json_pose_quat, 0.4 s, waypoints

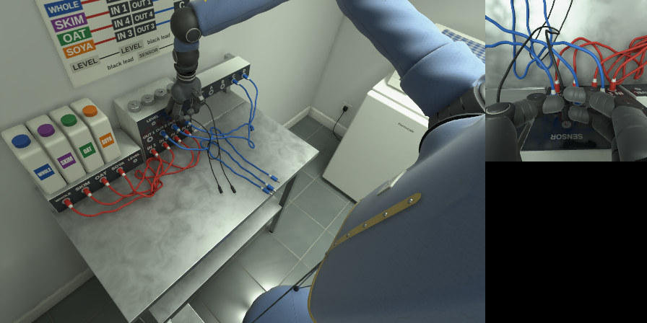R 822 -165 177, 8 -1 -100, 23 97 0, 2, tips 0 -14 158, 15 6 160, -15 14 161. Base. Camera 244 391 898, 31 -55 -77, -80 -59 10
{"arm": {"position": [0.822, -0.165, 0.177], "rotation": [0.041, 0.114, 0.993, -0.002], "gripper": 0.002, "thumb": [0.000, -0.014, 0.158], "index": [0.015, 0.006, 0.160], "middle": [-0.015, 0.014, 0.161]}, "base": [0.000, 0.000, 0.000]}

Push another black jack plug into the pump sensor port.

{"arm": {"position": [0.827, -0.165, 0.169], "rotation": [0.046, 0.118, 0.992, -0.001], "gripper": 0.000, "thumb": [0.000, -0.010, 0.155], "index": [0.015, 0.003, 0.158], "middle": [-0.015, 0.009, 0.158]}}
